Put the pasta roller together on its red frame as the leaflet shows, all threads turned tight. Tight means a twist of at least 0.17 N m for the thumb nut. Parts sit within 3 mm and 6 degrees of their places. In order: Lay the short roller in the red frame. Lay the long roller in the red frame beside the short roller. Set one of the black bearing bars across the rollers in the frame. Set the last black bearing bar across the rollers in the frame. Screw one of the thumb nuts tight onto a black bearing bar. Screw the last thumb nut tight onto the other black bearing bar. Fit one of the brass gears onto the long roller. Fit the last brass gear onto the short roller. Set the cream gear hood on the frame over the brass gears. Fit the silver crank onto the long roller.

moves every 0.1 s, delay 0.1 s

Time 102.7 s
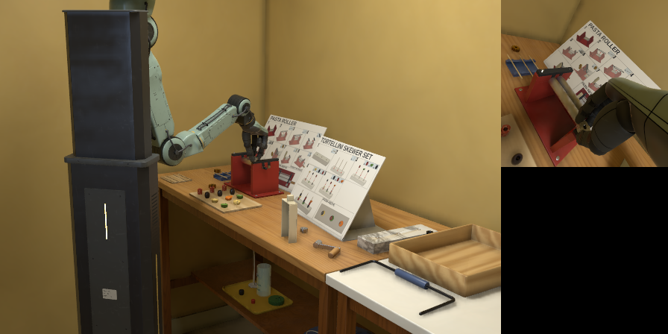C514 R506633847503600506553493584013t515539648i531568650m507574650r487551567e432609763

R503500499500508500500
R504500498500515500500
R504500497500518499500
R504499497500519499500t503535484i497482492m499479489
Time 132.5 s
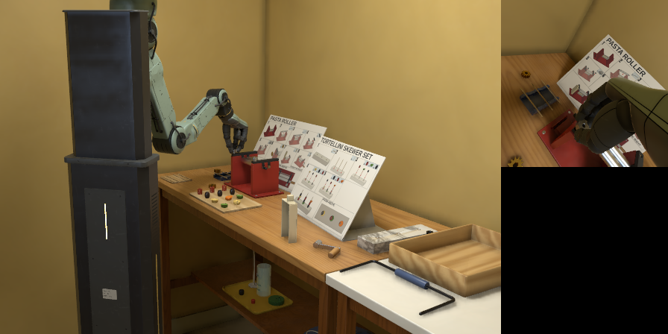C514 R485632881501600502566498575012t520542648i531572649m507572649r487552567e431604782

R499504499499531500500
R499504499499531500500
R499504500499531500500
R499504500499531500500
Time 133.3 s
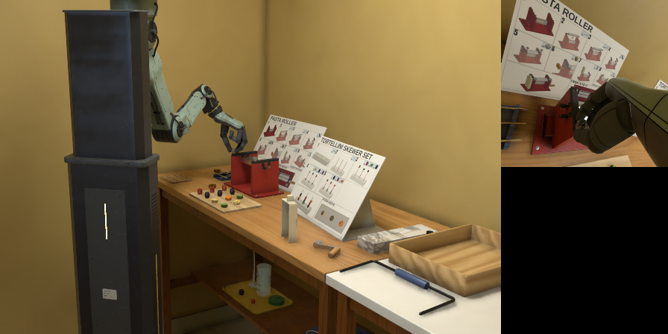C514 R485632882502600501600498502011t521542648i531573649m507572649r487552567e428597797

R499503499499505500500
hold
hold
R499503499500500499500t501518494i498489496m500491496
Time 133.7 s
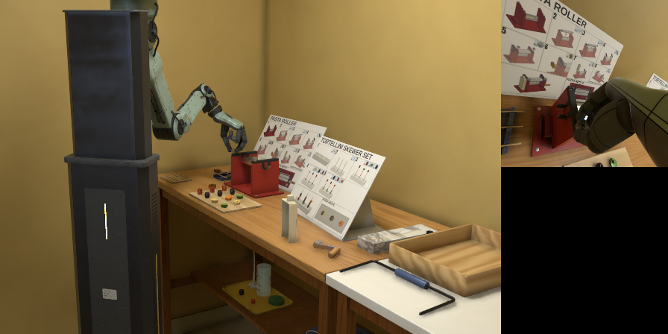C514 R485632882502600500600498493012t521542648i531573649m507572649r487552567e428595800

R499502499500500497500t500499500i500499500m500499500
R500501499499500495500i500501500m500501500
R501500500499501493500
R501498500500501491500t500500499i499501500m500501500
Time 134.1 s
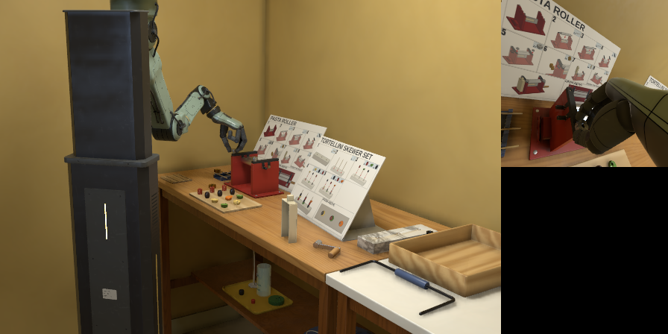C514 R485632882508600499599492493016t521539648i531574650m507573649r487552567e427596799

R502496500500500490500m500501500
R502496500500500490500t500498499i500505500m500505500r500500501
R503496499499500491500t499494499i500509500m500509500r500498505
R503496500499500491500t499490500i500512500m501512501r500499506
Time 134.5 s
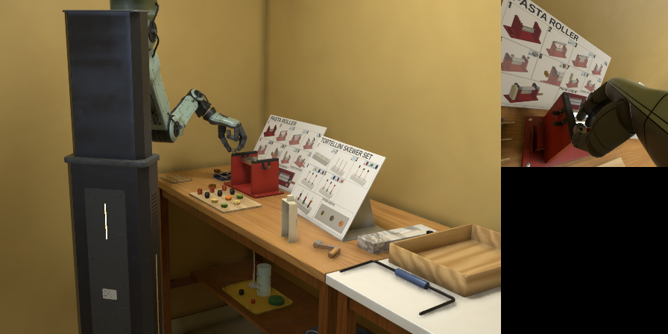C514 R486631882522597499597478493025t521533649i531577650m507576649r487552568e424597798

R503496501500500492500t498488500i500512501m501513501r500499506
R505498506500498496500t498488499i500509500r500499506
R509500511500496499500t499494500i500504500r500498505
R513500509500495500500t500500501r500498504
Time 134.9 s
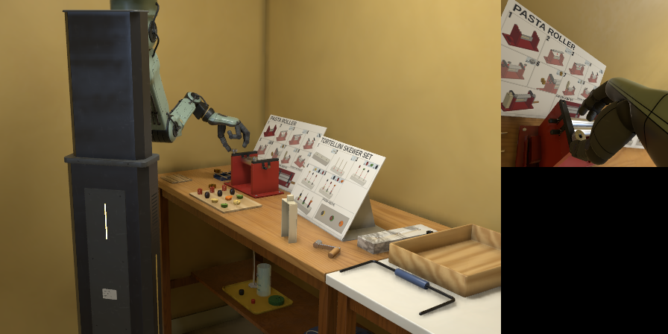C514 R489629883531595499595469495052t519519648i531590650m508590650r487550576e423597798

R514500505500495500500t501503501r500499503
R513500501501496500500t500505500
R512500497501495499500t499508500
R511500493500495499500t497509499
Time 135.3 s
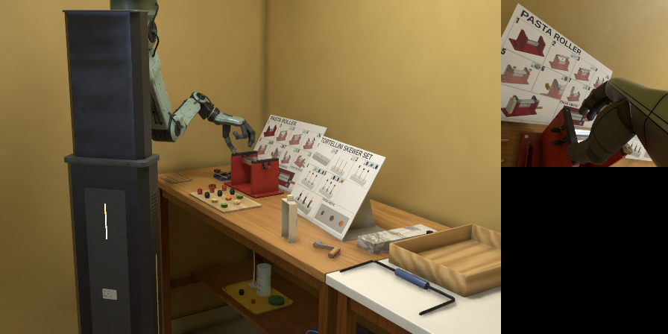C514 R494629886531595501595469501056t522516649i531591650m508591650r487548580e425597799

R510500490500495500500t495509499
R506501487500495500500t492507499
R501501485499495500500t489505499
R495502487499495500500t490499500
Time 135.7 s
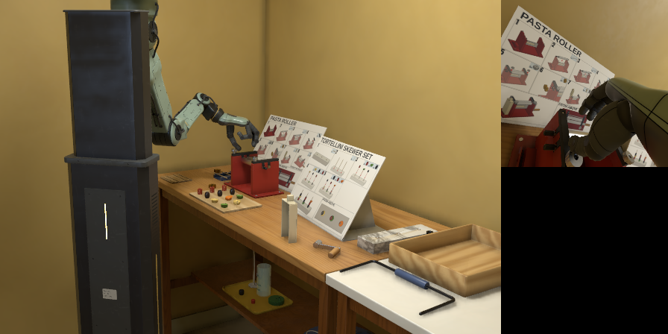C514 R498629883531595504595469508043t523529648i531591650m508591650r487548580e426599794

R491502490500495500500t493494500
R488501495500494500500t497493501
R488501500500495500500t500493500
R489500504500495500500t502494501
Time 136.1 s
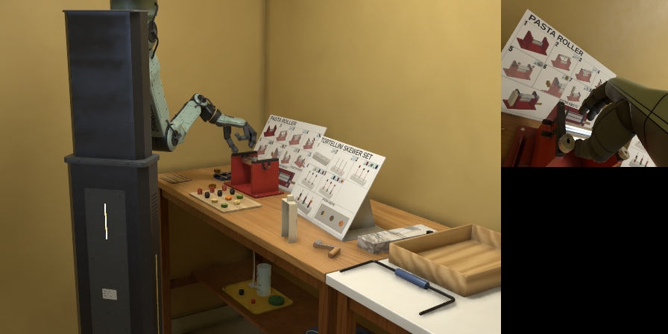C514 R494629879531595506594469516047t514525648i531591650m508591650r487548580e424603787

R490500507500495500500t503496500
R492500510500496500500t505497501
R495500513500496500500t507498501
R499500514500495500500t508500501
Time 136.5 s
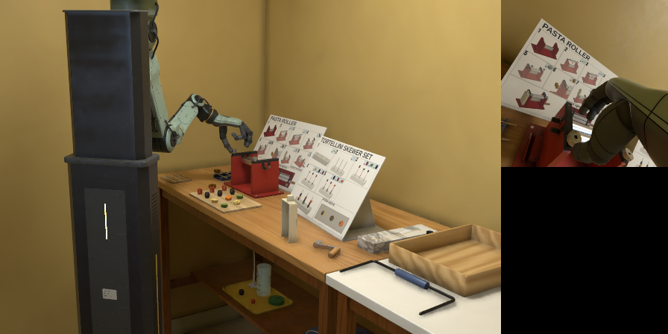C514 R490629882530595508592469522053t513518648i531591650m508591650r487548580e423604786

R504501513500495500500t508503500
R508500511501496500500t506505500
R511500507501496500500t504507499
R513500503500496500500t501508499
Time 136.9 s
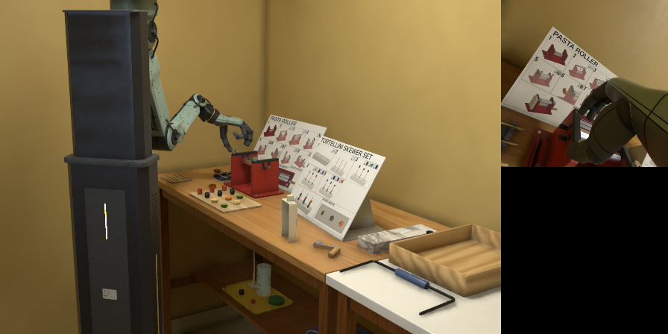C514 R491630887530595510591469528056t522516649i531591650m508591650r487548580e424603788

R513500499500495500500t499506499
R510499494500495500500t496504500
R509500490500496500500t494503500
R506501488500495500500t491501500
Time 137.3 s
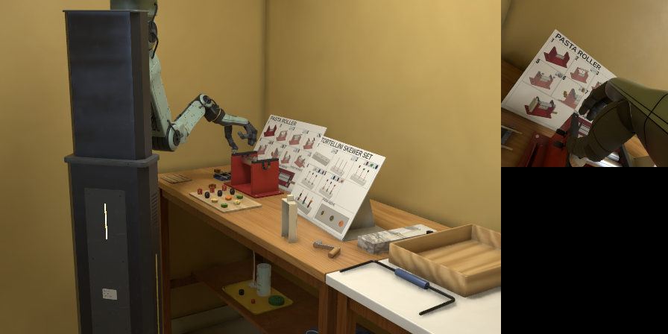C514 R495629888528595512588469535046t528526648i531591650m508591650r487548580e426603787

R502502486500495500500t489497500
R496502486500495500500t489493500
R492502489499495500500t492489501
R489503494499495499500t495488501
